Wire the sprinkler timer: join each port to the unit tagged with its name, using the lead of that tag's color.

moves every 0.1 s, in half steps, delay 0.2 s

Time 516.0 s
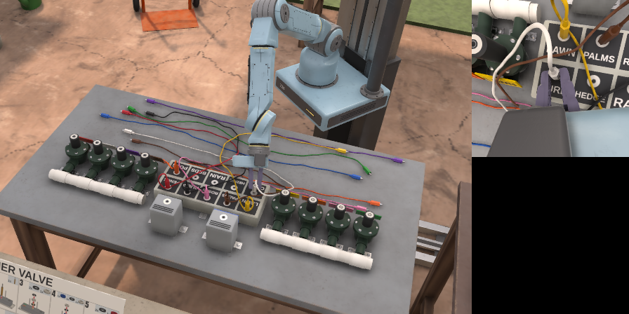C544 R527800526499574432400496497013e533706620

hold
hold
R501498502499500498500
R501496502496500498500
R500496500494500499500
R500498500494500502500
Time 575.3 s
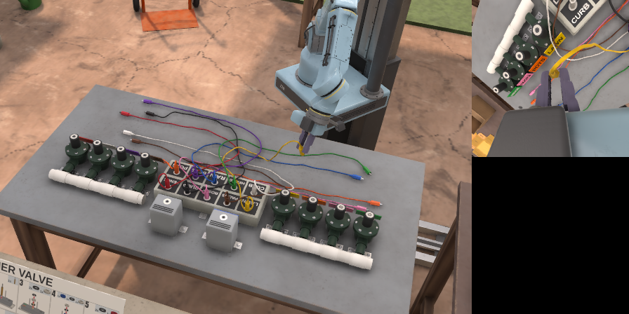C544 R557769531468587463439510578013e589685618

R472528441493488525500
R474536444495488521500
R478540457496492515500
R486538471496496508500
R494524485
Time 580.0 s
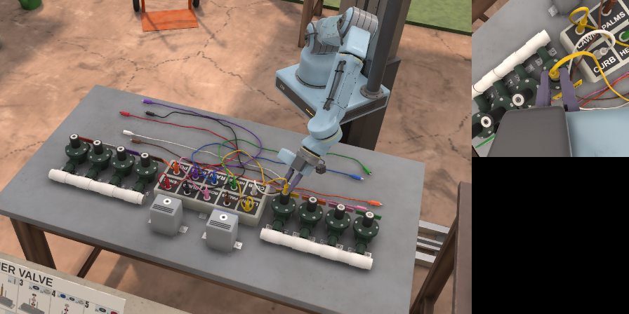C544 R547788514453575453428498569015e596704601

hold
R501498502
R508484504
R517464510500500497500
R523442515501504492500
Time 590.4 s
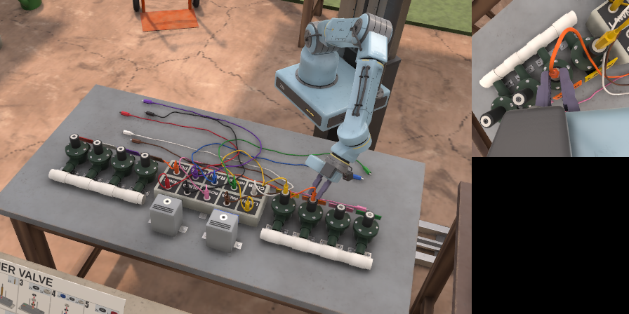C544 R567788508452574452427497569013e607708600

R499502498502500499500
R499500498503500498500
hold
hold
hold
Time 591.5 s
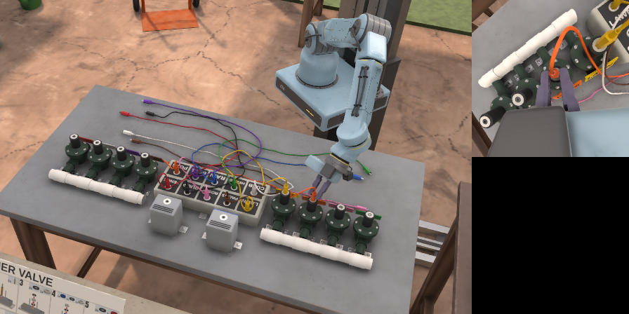C544 R567788507453575454427497569013e606708600

hold
hold
hold
R500500500500500500513
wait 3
R501498502
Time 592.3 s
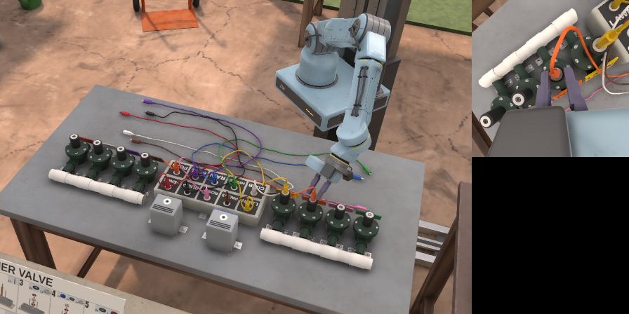C544 R567788507453575453427497568026e606708600

R508484504
R517464510499502498500
R523442515501506492500
R526428518504510485500
R521438519505514476500
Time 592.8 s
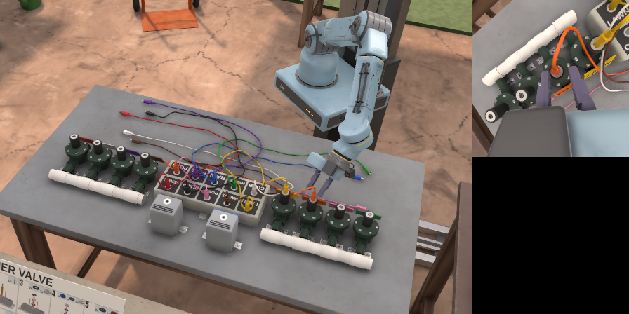C544 R569783509453575454428498569027e606703603

R517464517508516470500
R515486514508518467500
R515498514508518467500
R515508514508518467500
R512512513508518467500
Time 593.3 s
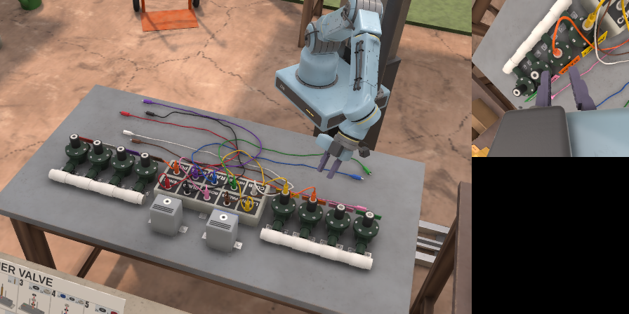C544 R575772513468588464440510579027e597696607

R515512514506518468500
R515514514506518468500
R515516514508518467500
R514518512508518467500
R517518513508518467500
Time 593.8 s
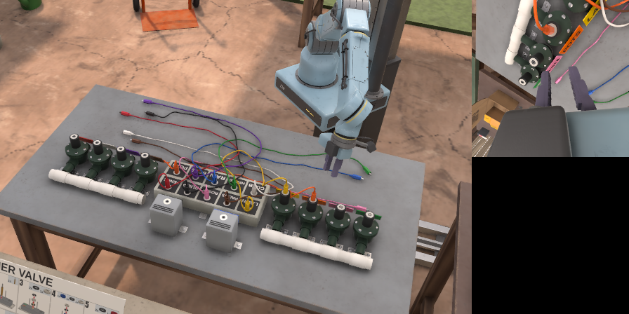C544 R579775517491596474459520589027e588696607

R517518513506518468500
R514520512506518468500
R514520512506518468500
R517522513508518467500
R518522511508518467500
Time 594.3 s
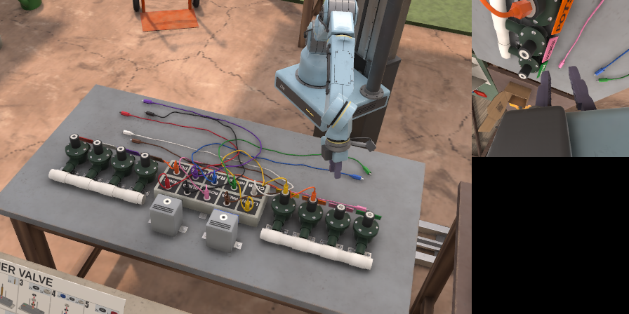C544 R583779520516597480482523596027e579698606

R519522509506518468500
R519526509506518468500
R518528507506518468500
R520530507506518468500
R522534506508518467500
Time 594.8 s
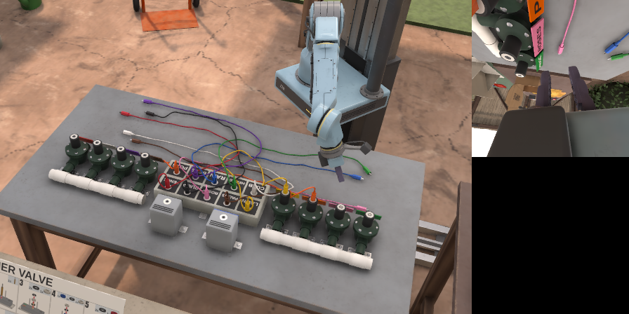C544 R589786523541589481506518598027e570702604

R525538504508516467500
R527544500506516468500
R529552499506518468500
R528554497506516474500
R524546495503512480500
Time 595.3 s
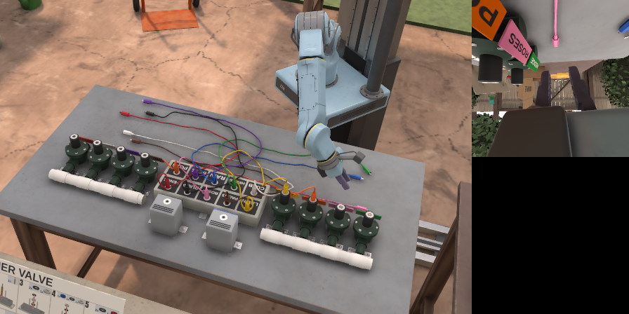C544 R595796524563574478527506596027e560711601

R518530497502506489500
hold
hold
R512506496500498500500
R525516490
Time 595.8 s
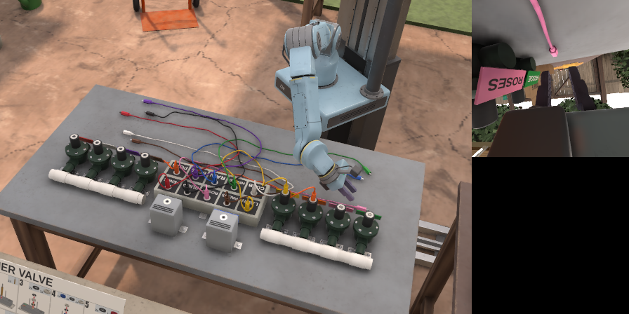C544 R600804523570567474534500594027e557717598

R534526485500498500500
R532530486500498500500
R521532492501498502500
R509530496
R504524499
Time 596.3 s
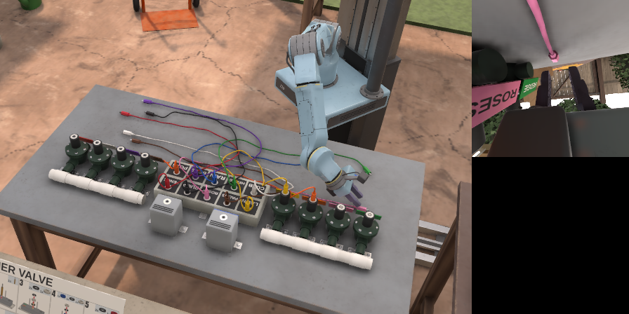C544 R607810520571567476532500595027e561723594

R502520499
R500510500
hold
R498504501500500500474
hold
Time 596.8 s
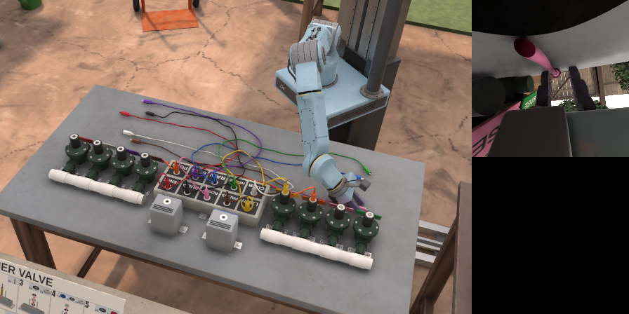C544 R607815520570567476532500595026e561726593

hold
hold
hold
hold
hold
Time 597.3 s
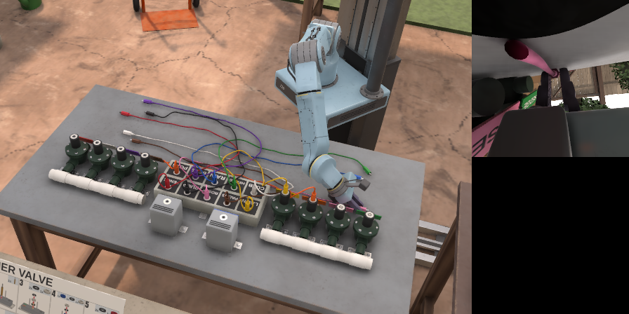C544 R607815520571567476532499595013e561726593

hold
R494480499498496507500
R488454501497494512500
R486434505496490518500
R482428506495486524500
R481430504494486526500
R481432504494484529500
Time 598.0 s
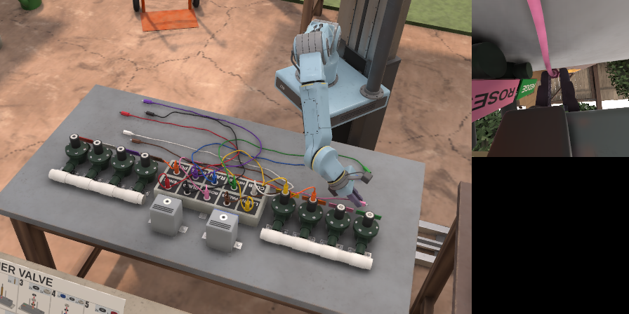C544 R605804521565573478526505596013e566715597

R481434504494482532500
R482436503494482532500
R482440503494482532500
R482444503492482533500
R483452500492482533500
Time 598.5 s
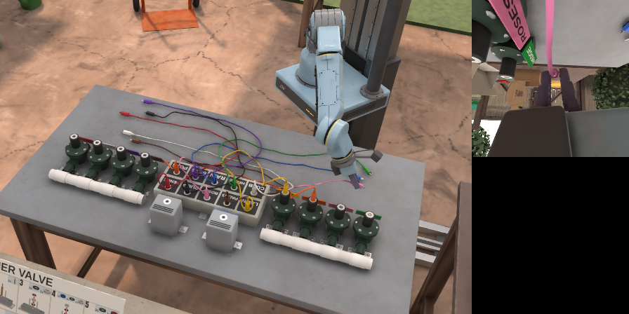C544 R599786522545588482507516598013e577701603

R485456496492482533500
R487464492494482532500
R489468491492482533500
R490476490492482533500
R489480488492482533500
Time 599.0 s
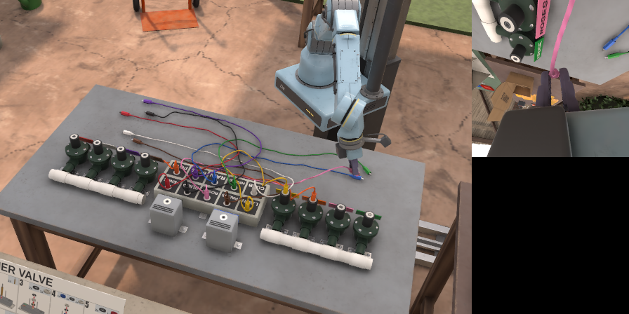C544 R595774521519596481483522596013e587695607

R489484485493482535500
R490488483493482535500
R491494481492482533500
R493498480492482533500
R493500480492482533500
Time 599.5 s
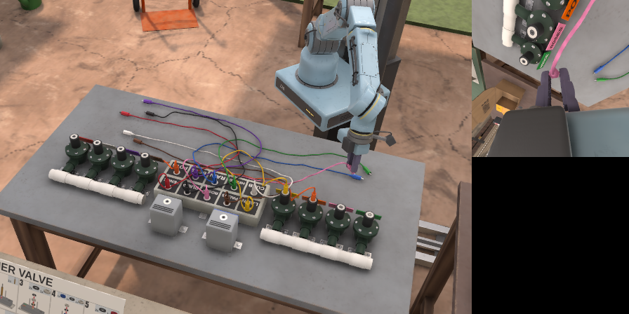C544 R592770518492597475460519590013e597695608

R495502476492482533500
R493506478494482532500
R492510476494482532500
R492512476492484530500
R493518473493484528500
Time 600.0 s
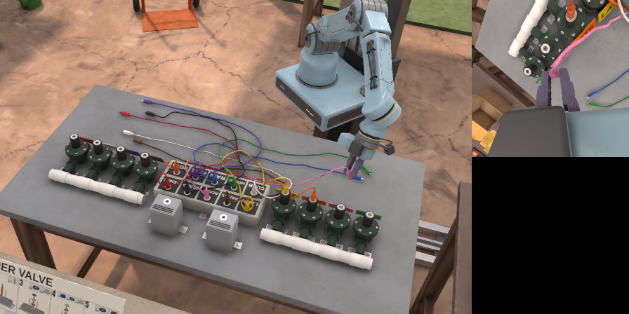C544 R590771512469588466440510580013e606699606

R493526470493484528500
R489534468493486525500
R490540470494490519500
R491542474497494512500
R497528485
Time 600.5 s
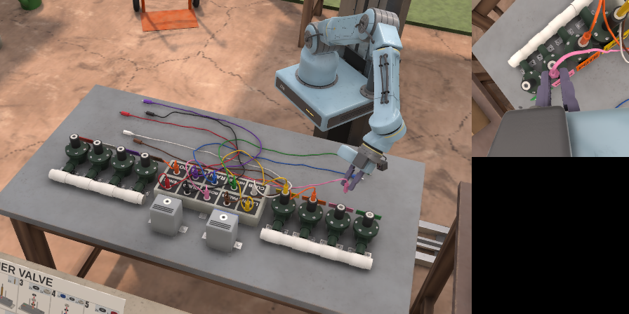C544 R587778504454576455429498570013e614708601

R498510494
hold
hold
hold
R498504501
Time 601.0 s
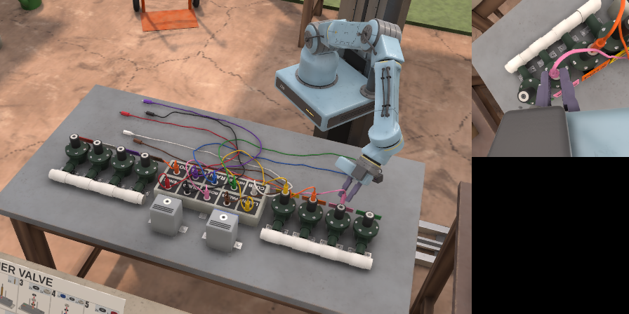C544 R586783501452574453428496569013e614712599

R498510501
R500512500
R500510500
R499510498
R499512498
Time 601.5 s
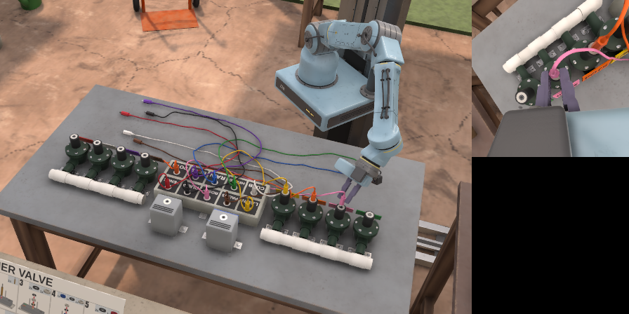C544 R586785501452574454428496569013e615713599

R500512500
R500512500
R500516500
R500522500
R499526498
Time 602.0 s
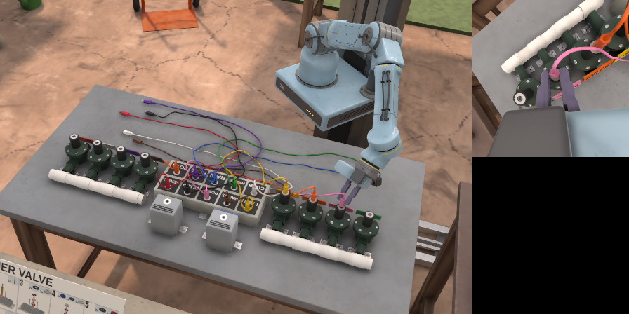C544 R586786501451574453428496569013e615713599

R497522500
R499526498
R499526498
R499530498
R499534498
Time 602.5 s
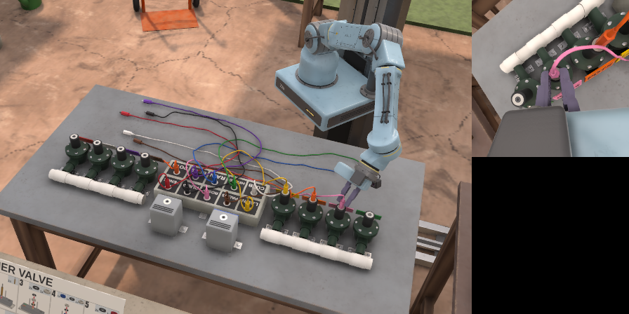C544 R586788501451573453428496569013e616715598

R500502497500500500500
R499502498503500498500
hold
hold
hold
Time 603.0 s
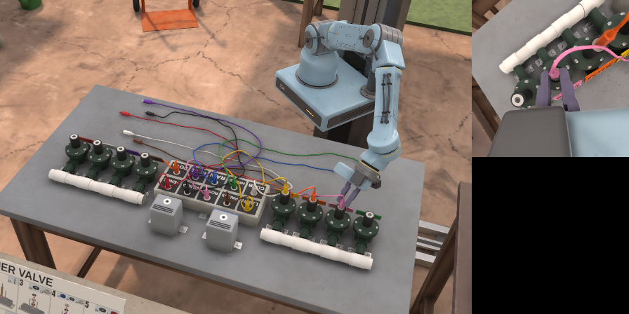C544 R586788501451574453428496569013e616715598

hold
R499500498502500499500
R499498498
hold
hold
R500498500500500500513
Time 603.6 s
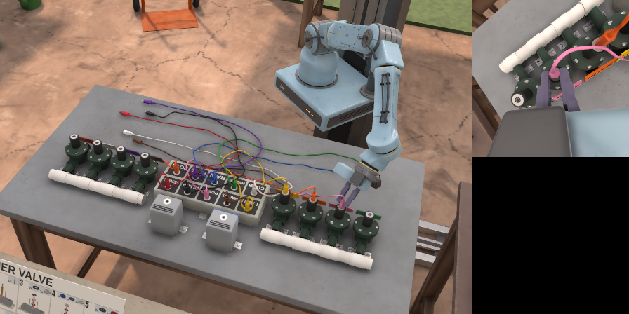C544 R586788501452574454428496569013e615714598

hold
hold
hold
R505490504
R514474509499502498500
R523452515497506492500
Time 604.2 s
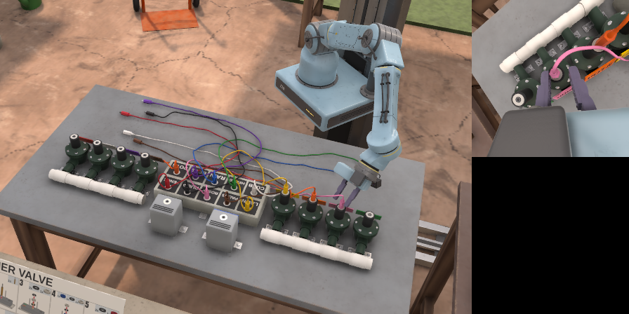C544 R586788501452574454428496569027e615714599

R525432517498512484500
R522434523498518477500
R515456531496522474500
R514478539494524472500
R512492543496524471500
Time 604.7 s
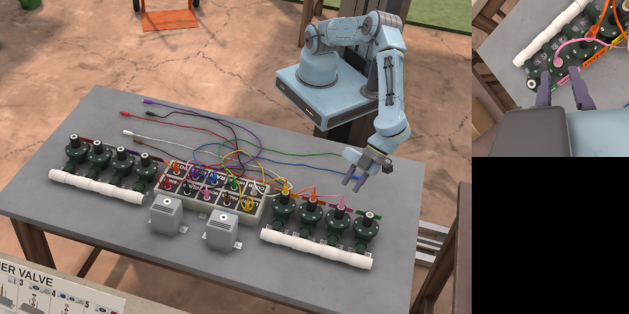C544 R592774506457579457436507576027e614703605

R511500546496522471500
R511504546496522471500
R513506548496524471500
R511508549496524471500
R512510551496524471500
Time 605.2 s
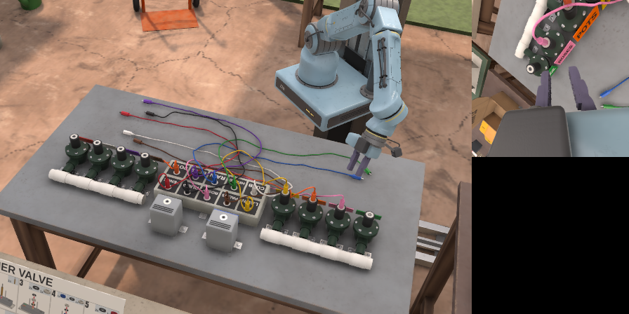C544 R596772518471587461459525587027e610693613

R511510549496524474500
R514512549494524472500
R514514549496522471500
R509514550496522471500
R512514551496522471500
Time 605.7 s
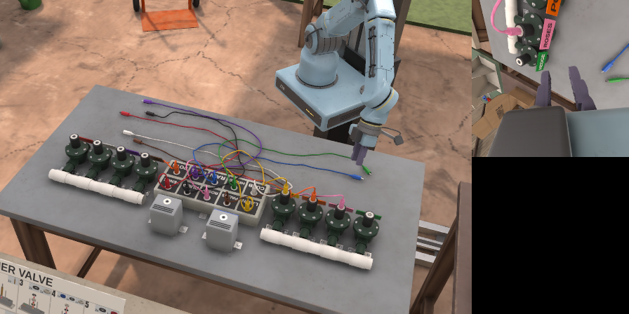C544 R599775532486591461488537592027e606684622

R512514551496524471500
R512514551496524471500
R511516549496524471500
R513516548494522472500
R513518548496522471500
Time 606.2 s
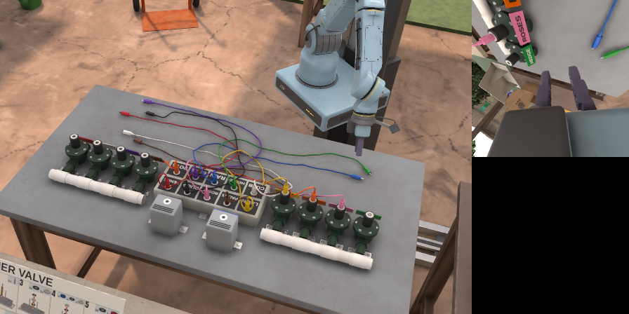C544 R603779546502591459520540589027e599678629

R511518546496522471500
R512520543496524471500
R512520543496524471500
R512522541494522472500
R511524539494522472500
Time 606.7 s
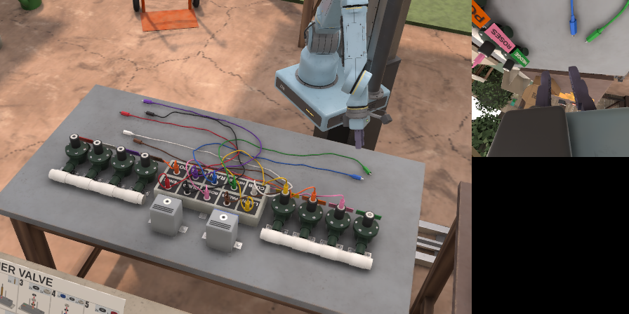C544 R606784558516587453549535580027e584675632

R513524535496522471500e424522484
R516526533496524471500e429530477
R517532530496524471500e428542466
R514536527496522471500e431552459
R514540519493522470500
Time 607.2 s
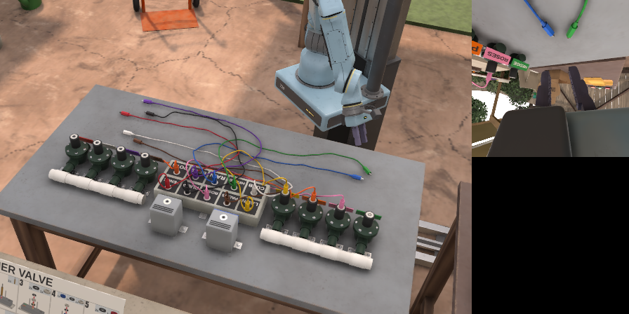C544 R610790568526579444574522564027e563683627

R517546513493524470500
R514546502495520476500
R514542495496514481500
R508532494498510487500
R502514496
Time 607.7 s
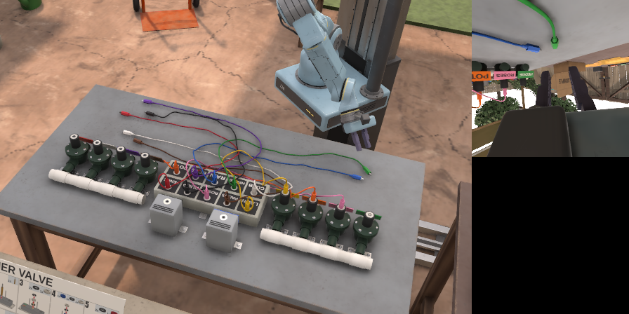C544 R613801572532568434588504547027e549703612

hold
hold
hold
R505508486
R511516475
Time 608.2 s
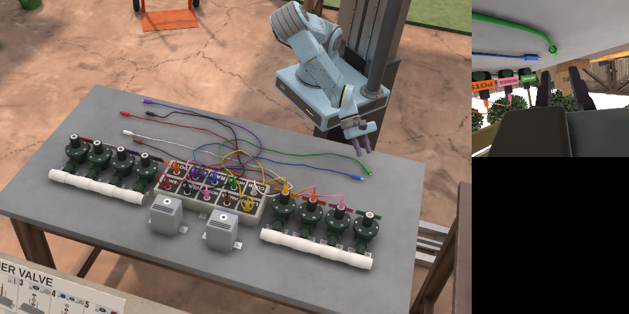C544 R614804571533566433590500544027e547706610

R514526468
R513530471
R510530480
R506530491
R500526497
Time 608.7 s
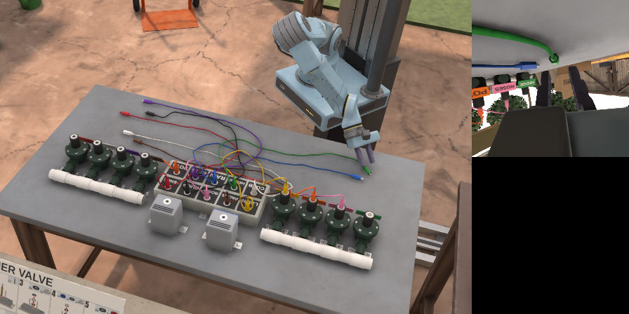C544 R617811564533567433590500544027e549714604

R499520498
R500510500
hold
R500506500503500500474
hold
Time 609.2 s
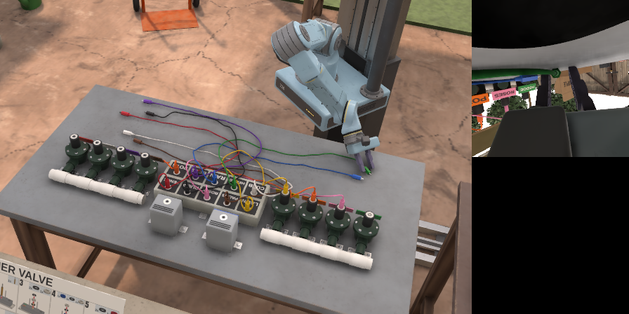C544 R617814563533566433590500544026e548718601

hold
R493506498500502503500
hold
hold
hold
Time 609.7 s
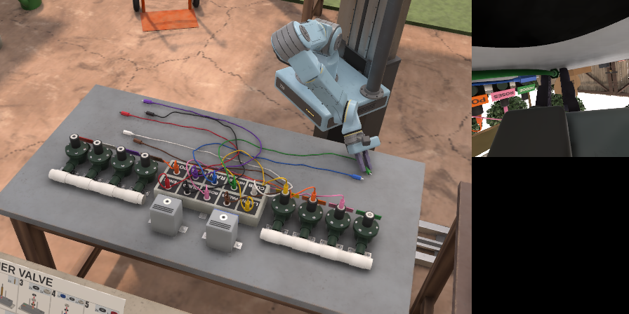C544 R618814564533566433590499544014e549718601

hold
R490482497501496509500
R485458493503492515500
R487440492503486518500e537404547
R486438488503482520500
R484440485503480525500
R483444480504480526500
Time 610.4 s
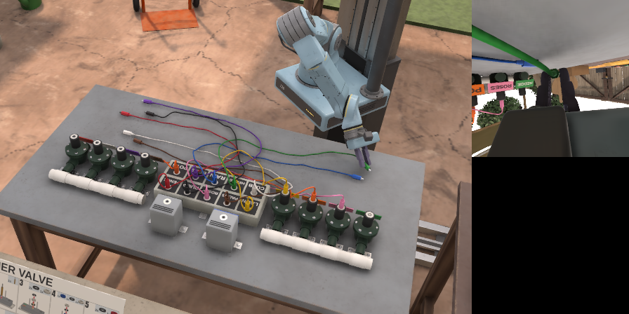C544 R615805562531571437585508551013e556700610

R486444478504480526500
R485446476504478526500
R485448476504478526500
R487448475504478529500
R487450472505476531500
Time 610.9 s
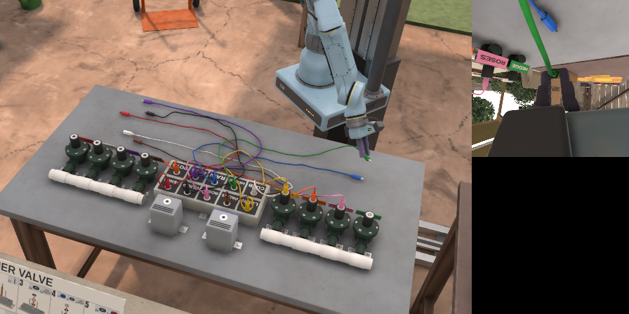C544 R611791557525580445569525568013e573682624

R489454471504476529500
R489460468504476529500
R489464468504478529500
R491468464505478531500
R493472463505476531500
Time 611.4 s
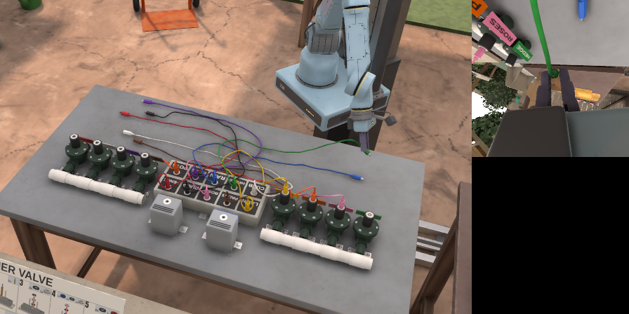C544 R608778549513587453542538582013e595676631

R494478462505476531500
R494482462502476530500e527516483
R498486460502478530500
R497486458504478529500
R501490457504476529500
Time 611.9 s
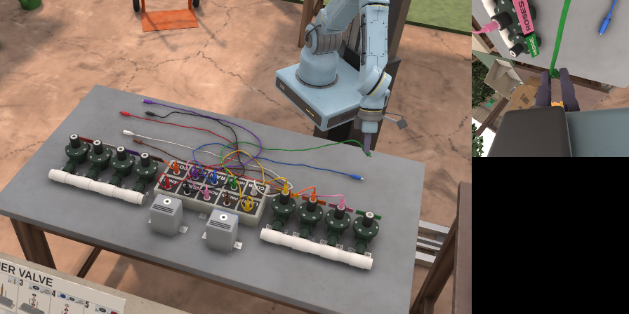C544 R606772539498591458511542590013e606680627

R500494456504476529500
R501496454505476531500
R503500453504476529500
R503500453502476530500
R503502453502476530500
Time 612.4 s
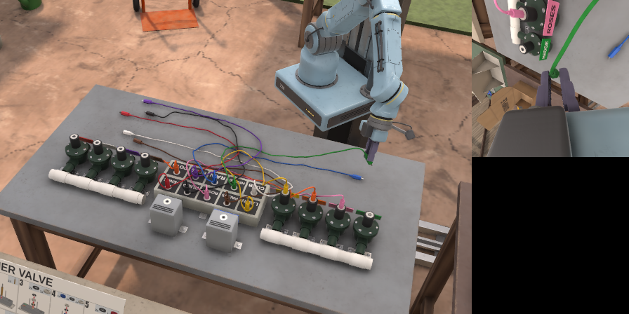C544 R606770526482590460479536591013e613688619

R505506452504476529500
R503508453504476529500
R503510453503478528500
R503510453503478528500
R501514454504480526500
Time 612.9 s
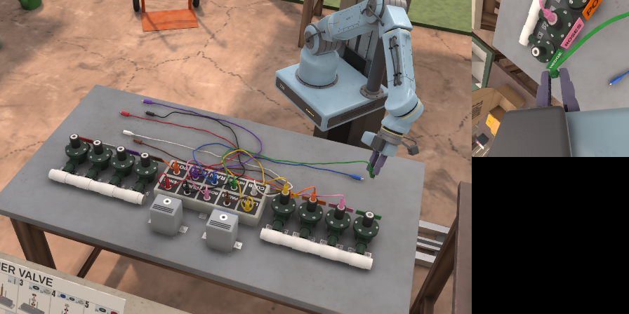C544 R606771513467584457450523583013e619699610

R500518453503480525500
R499524451502480523500
R498532450502482523500
R495540456502486516500
R496540468501492509500
